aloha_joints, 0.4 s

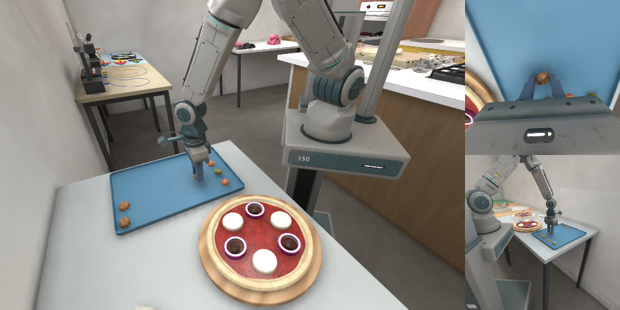R joints 43 42 -25 119 39 27 -47, 249 -396 833, 0 -1 -100, -78 -63 1, 31. Torso joints 545. Base. Camera 771 -159 1285, -81 -19 -56, -22 98 -1
[0.758, 0.738, -0.444, 2.070, 0.679, 0.471, -0.823, 0.28, 0.545, 0.000, 0.000, 0.000]

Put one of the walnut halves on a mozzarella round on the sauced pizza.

[0.554, 0.579, -0.542, 2.185, 0.597, 0.517, -0.659, 0.26, 0.545, 0.000, 0.000, 0.000]
